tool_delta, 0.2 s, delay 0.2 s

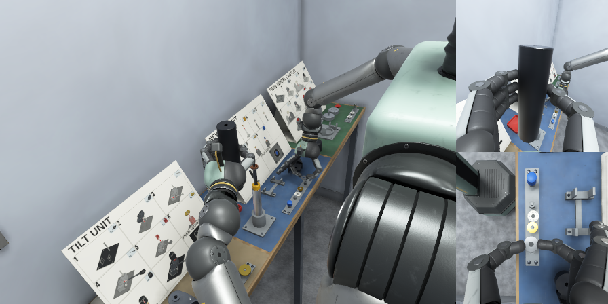R 204 775 953, -22 90 -37, -86 0 51, 17, tips 0 -19 129, 23 94 136, 0 15 131, -23 97 134. L -47 410 638, 7 0 100, 100 1 -7, 42, tips 0 31 144, 23 -28 146, 0 -29 146, -23 -29 146. Base. Camera 828, -6 54 84, 99 12 0

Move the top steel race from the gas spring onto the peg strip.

R491499520500499500485t500502499i500500500m500497498r500500500 L501500500500500500485t500460482i500525491m500524493r500526491 B500500500
